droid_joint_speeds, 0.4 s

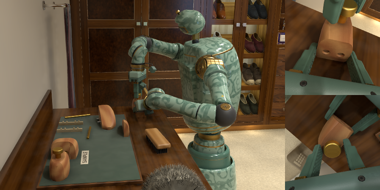R joints 120 -18 -96 67 -102 104 -103, 435 166 83, -1 1 -100, 46 89 1, 40. L joints 16 67 -10 125 -86 63 -68, 424 204 18, 21 -84 -49, -97 -25 1, 55. Torso joints 238. Base. Camera 599 1671 499, -12 -96 -27, -99 12 1

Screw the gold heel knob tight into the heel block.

[0.05, 0.01, -0.06, 0.02, 0.11, -0.08, -1.45, 0.64, 0.00, 0.00, 0.00, 0.00, 0.00, 0.00, 0.00, 0.59, 0.000, 0.000, 0.000, 0.000]
